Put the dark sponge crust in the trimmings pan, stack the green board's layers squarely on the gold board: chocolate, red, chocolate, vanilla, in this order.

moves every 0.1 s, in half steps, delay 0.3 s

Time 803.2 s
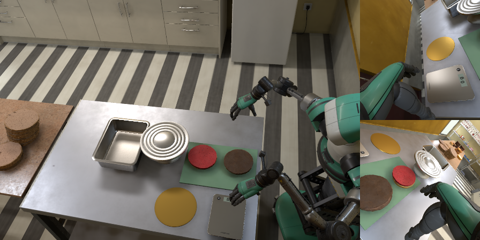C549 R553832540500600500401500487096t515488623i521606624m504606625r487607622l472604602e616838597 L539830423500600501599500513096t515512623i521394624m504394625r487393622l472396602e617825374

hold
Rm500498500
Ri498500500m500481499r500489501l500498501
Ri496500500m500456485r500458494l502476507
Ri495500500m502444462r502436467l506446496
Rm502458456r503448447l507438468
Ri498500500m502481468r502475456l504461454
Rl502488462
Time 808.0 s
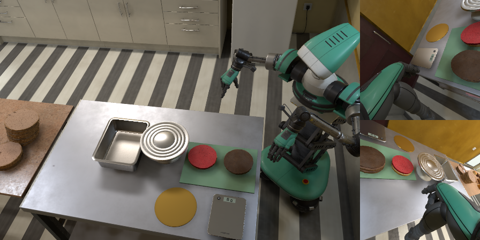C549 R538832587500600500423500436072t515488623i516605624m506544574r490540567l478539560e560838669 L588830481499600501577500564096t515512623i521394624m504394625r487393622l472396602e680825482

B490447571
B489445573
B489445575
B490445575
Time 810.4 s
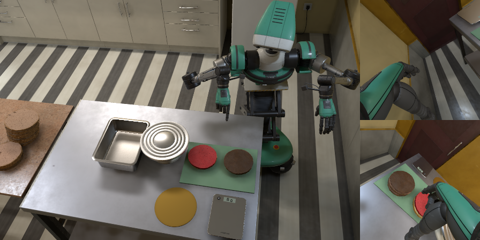C549 R531832550500600500499500400072t515488623i516605624m506544574r490540567l478539560e484838623 L645830520499600500501500600096t515512623i521394624m504394625r487393622l472396602e704825587

B482454579
B482453579
B483455577
B484457574
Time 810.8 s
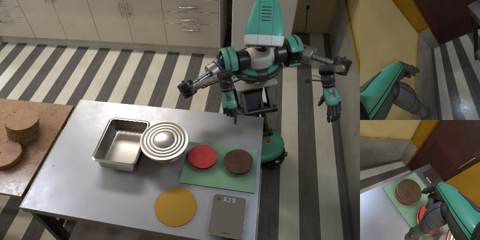C549 R539832544500600500520500402072t515488623i516605624m506544574r490540567l478539560e478838605 L656830538499600500480500598096t515512623i521394624m504394625r487393622l472396602e700825616

B485461568
B486466560
B488472550
B490477539
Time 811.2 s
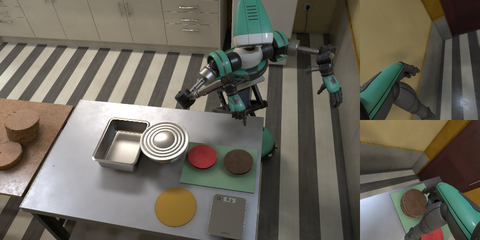C549 R547832538500600500542500409072t515488623i516605624m506544574r490540567l478539560e475838584 L664830559499600500459500591096t515512623i521394624m504394625r487393622l472396602e689825645

B493484527
B497492515
hold
hold
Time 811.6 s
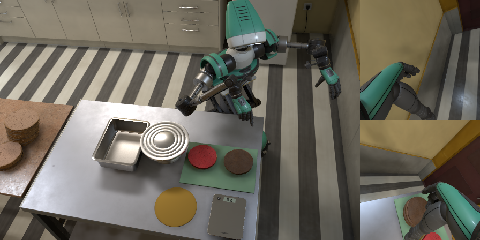C549 R554832536500600500554500416072t515488623i516605624m506544574r490540567l478539560e476838569 L666830574499600499446500584096t515512623i521394624m504394625r487393622l472396602e676825665

hold
hold
hold
hold
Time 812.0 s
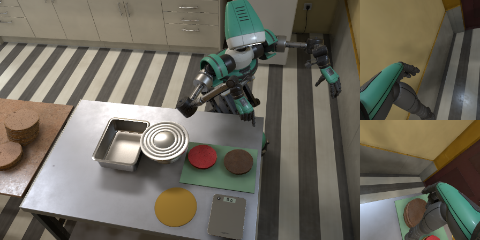C549 R556833536500600500555500417072t515488623i516605624m506544574r490540567l478539560e477838568 L667831574499600500445500584096t515512623i521394624m504394625r487393622l472396602e676825666

hold
hold
hold
hold
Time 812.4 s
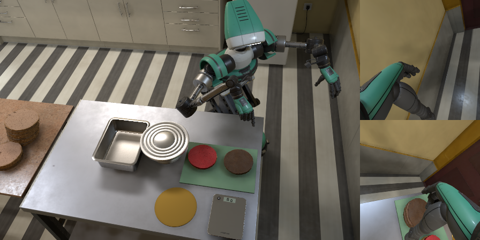C549 R555832536500600500555500416072t515488623i516605624m506544574r490540567l478539560e477838568 L666830574499600500445500584096t515512623i521394624m504394625r487393622l472396602e676825666

R497510497498504501500t500503501i500498501
R496522495497508499500t500508501i499492501
R495536491495512497500t500511501i500489501
R491546486493516498500t500512501i500488501
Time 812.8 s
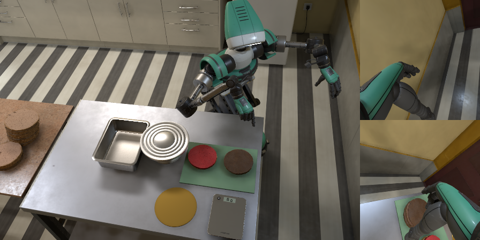C549 R555833536500600499554499416071t515488623i516605624m506544574r490540567l478539560e476838568 L667830574499600500445500584096t515512623i521394624m504394625r487393622l472396602e676825666

R490552484493518498500t500510497i500487492
R490554484493518498500t500511491i500487486
R490554484493518498500t500512484i500488483
R490554484493520498500t500510485i501490489
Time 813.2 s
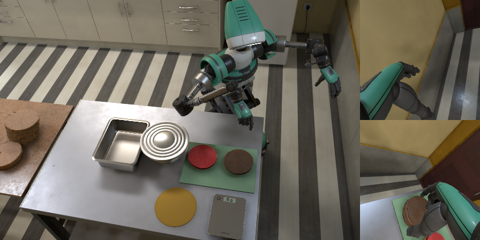C549 R554841533501600496546496411053t515500625i515592625m506544574r490540567l478539560e471839571 L667830574499600500445500584096t515512623i521394624m504394625r487393622l472396602e676825666

R490554484493520498500t501510490i501495495
R490554484493520498500t501505496i501497499
R490554484493518498500i500497500
R490554484492518496500i500499500
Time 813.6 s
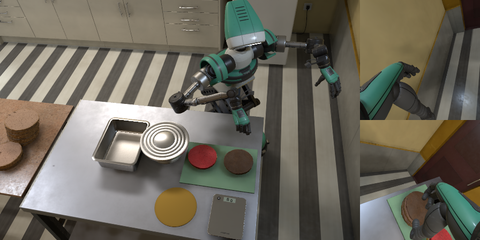C549 R552854529502599490531490406028t516516608i516575608m506544574r490540567l478539560e465837577 L667830574499600500445500584096t515512623i521394624m504394625r487393622l472396602e676825666

R489554485492520496500t500503499i500497499m500500499r500500498l501500499
R491554486493520498500t500501500i500499500m501500500r500500499l501500500
R491554486493520498500
R491552486493518498500t500502500i500497500m500500499r500500499l500500499
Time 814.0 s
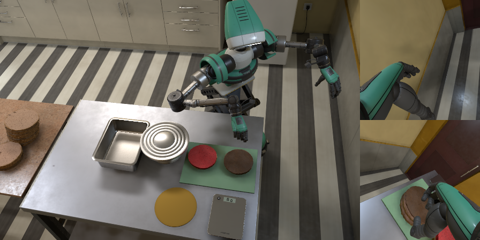C549 R550866525502599485517485403024t517519607i517573607m506544574r490540566l479539560e462837579 L667830574499600500445500584096t515512623i521394624m504394625r487393622l472396602e676825666

R494540487495514497500t500500499i500499500m499500500r500500501l500500501
R496528493496510499500t500501500i500501500
R497514497498506501500m500500501r500500501l500500501
hold
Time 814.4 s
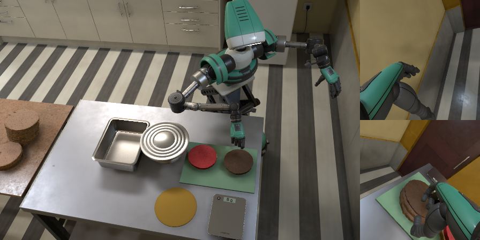C549 R548876522501598481506481402021t516521606i517571607m506544574r490540565l479539559e463840579 L667830574499600500445500584096t515512623i521394624m504394625r487393622l472396602e676825666

hold
hold
R492512488
R484524478
R482526477
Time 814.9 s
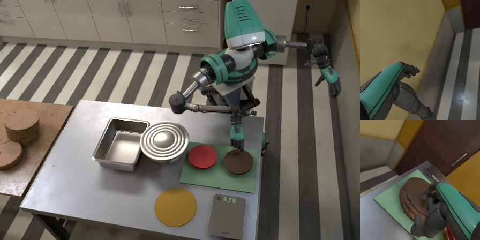C549 R547878521500598479502479402021t517522607i517572607m506544574r490540566l479539560e464842578 L667830574499600500445500584096t515512623i521394624m504394625r487393622l472396602e676825666

R484522478
R488518483
R491514486t500503500i500498500
R494510489t501505500i501496501
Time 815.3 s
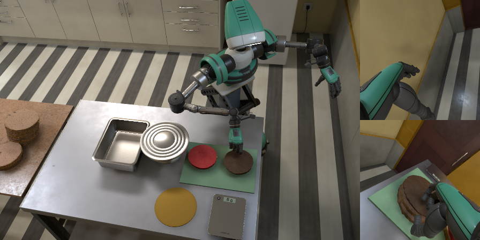C549 R545882518500598480502480402021t517522607i517572607m506544574r490540566l479539560e462841579 L667830574499600500445500584096t515512623i521394624m504394625r487393622l472396602e676825666

R497506491i500496501
R499506492i500496501
R499504492t500502500i500496501
R499504492t500502500i500496501
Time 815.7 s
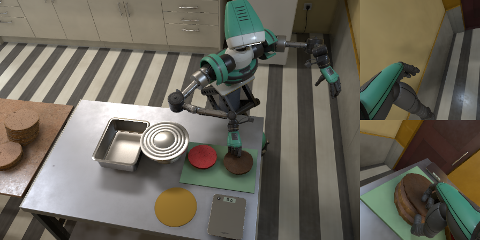C549 R543885515500598479502479402018t517523606i517569607m506544574r490540566l479539560e462840580 L667830575499600499445500584096t515512623i521394624m504394625r487393622l472396602e676825666

R499502492t500503500i500496501
R500502494t500504500i500496501
R500502494t500504500i500495500
Rt500505500i500495500
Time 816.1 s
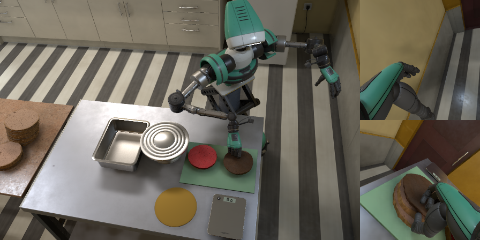C549 R543885513500598479502479402013t517526606i518564607m506544574r490540566l479539560e462841580 L667830575499600499445500584096t515512623i521394624m504394625r487393622l472396602e676825666

R501502497i500495500
Rt500505499i500495500
R500500500i501495500
Rt501505500i501495500
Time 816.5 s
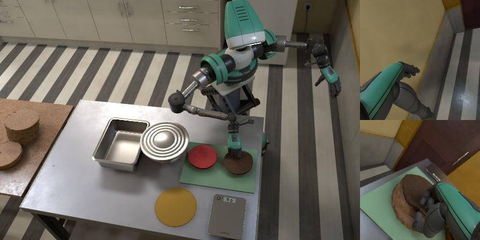C549 R543885512500598479502479402007t517529607i518559608m506544574r490540566l479539560e463841579 L667830575499600500445500584096t515512623i521394624m504394625r487393622l472396602e676825666

R499500503i501495500
Rt500505500i500495499
R501498504t500500499i500499499
R501498504t500503498i500496498m500500499r500500499l500500499
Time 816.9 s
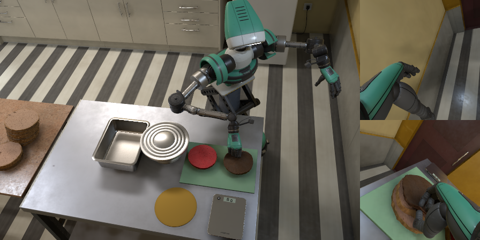C549 R543885512500598479502479402002t517532607i519555608m506544574r490540566l479539560e463841579 L667830575499600500445500584096t515512623i521394624m504394625r487393622l472396602e676825666

R501498504t501506496i501494496m500500497r500500497l501500497
R499496504t501508497i502492496
R499494504m500500497r500500497l501501497
R501490504m500500497r500500497l501500497
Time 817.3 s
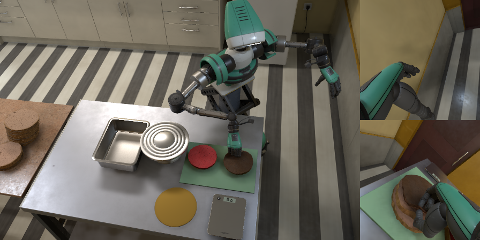C549 R543884512500598479502479402000t517534607i519553608m506544574r490540566l478539560e463841579 L667830575499600500445500584096t515512623i521394624m504394625r487393622l472396602e676825666

R501486504m500500497r500500497l501500498
R501470502m500500497r500500497l500500498
R499460498t501506497i499493496m500500497r500500497l500500498
R499468498m500500497l500500498
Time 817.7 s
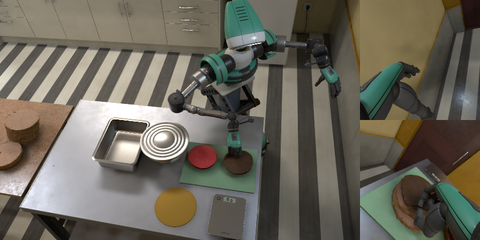C549 R543883513500598479502479402000t517536606i521552608m506544570r490540563l479540556e462840580 L667830574499600500445500584096t515512623i521394624m504394625r487393622l472396602e676825666

Rm500500497r500501497l500501498
Rm500500497
Rm500501498l500501499
R500498500m500501498r500501499l500501499
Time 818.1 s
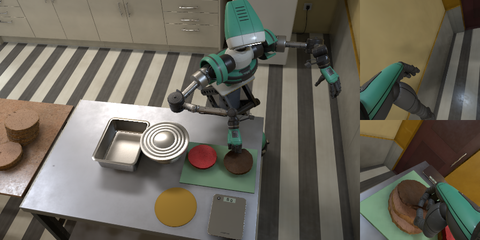C549 R543877513501598479502479402000t517536606i519552608m506544566r490540559l479539553e462839579 L667830574499600500445500584096t515512623i521394624m504394625r487393622l472396602e676825666

R497490499498500501500m500501499
R497480497496500499500r500501499l500501499
R497464492494500500500r499501499
R499452484492500501500r499502499
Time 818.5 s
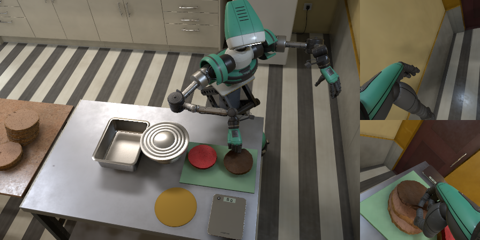C549 R543876513500598479502479402000t517536606i519552609m506545563r490541557l478541552e462839579 L667830574499600500445500584096t515512623i521394624m504394625r487393622l472396602e676825666

R499438473487500500500
R498430463485500501500
R498424450485500501500
R500424443485502499500
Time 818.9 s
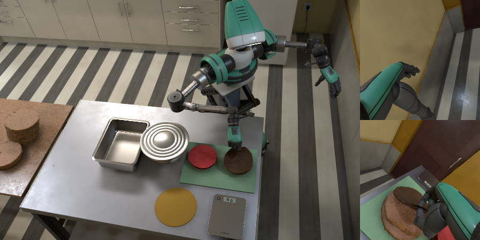C549 R543868510500597474502474403000t517536606i519552609m506545563r490542556l478542551e462838579 L667830574499600500445500584096t515512623i521394624m504394625r487393622l472396602e676825666

R493426443485502499500
R485430450487502500500
R468434462490506501500
R452438478492508501500
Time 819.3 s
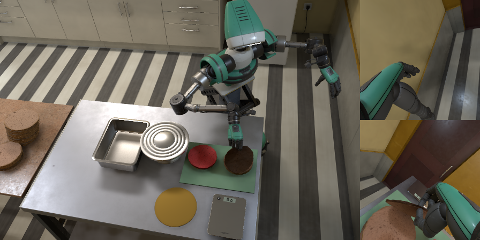C549 R542851498500593463501463407000t517536606i519552609m506545563r490543556l478542551e468841575 L667830574499600500445500584096t515512623i521394624m504394625r487393622l472396602e676825666

R435444495494512500500
R420448508496514499500
R409454518498516501500
R402456523500516500500
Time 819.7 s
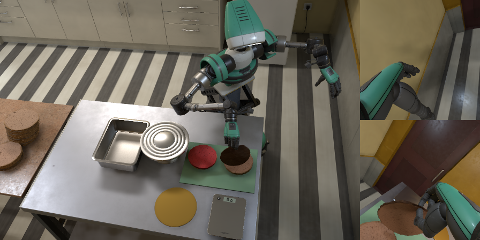C549 R534839492498591459498459409000t517536606i519552609m506545563r490543556l478542551e468840574 L667830574499600500445500584096t515512623i521394624m504394625r487393622l472396602e676825666

R399458526500516500500
R399460526500516500500
R399462526500518500500e466438581
R399462526500518500500e474458574
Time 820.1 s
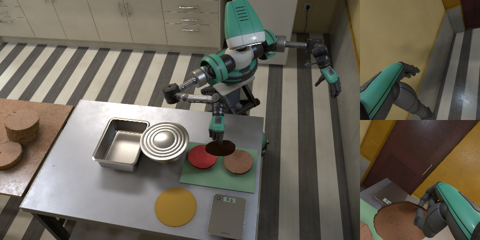C549 R515829496494590458487457411000t517536606i519552609m506545563r490543556l478542551e457827585 L667830574499600500445500584096t515512623i521394624m504394625r487393622l472396602e676825666

R396466524503518501500
R396468524503518501500
R397468526500518500500
R395470527500518500500
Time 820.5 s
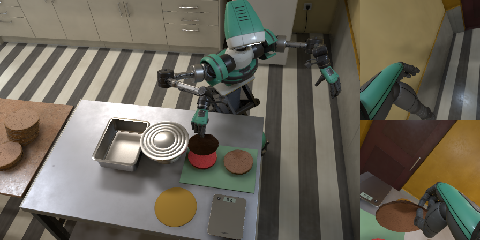C549 R493821501489590458476457413000t517536606i519552609m506545563r490543556l478542551e449813602 L667830574499600500445500584096t515512623i521394624m504394625r487393622l472396602e676825666

R394474525501518502500
R394478525501518502500e493496549
R394480525500518500500e494502544
R395482527500518500500e496500539
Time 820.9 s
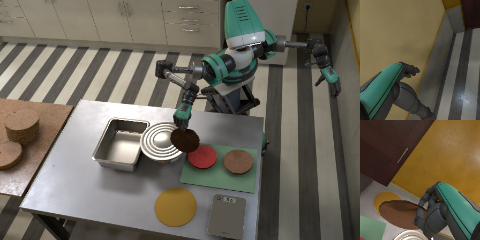C549 R471815507484590461465457417000t517536606i519552609m506545563r490543556l478542551e446807616 L667830574499600500445500584096t515512623i521394624m504394625r487393622l472396602e676825666

R393486528501518502500e498502537
R393490528501518502500
R393496526500518500500
R393500526500518500500
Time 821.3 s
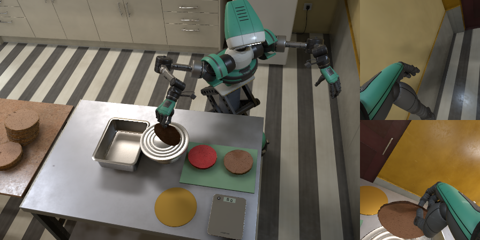C549 R448812513479591463454457422000t517536606i519552609m506545563r490543556l478542551e445807626 L667830574499600500445500584096t515512623i521394624m504394625r487393622l472396602e676825666

R393506526501518502500
R395512527499518503500
R397518526498518501500e498512511
R399526526500518500500e496514506
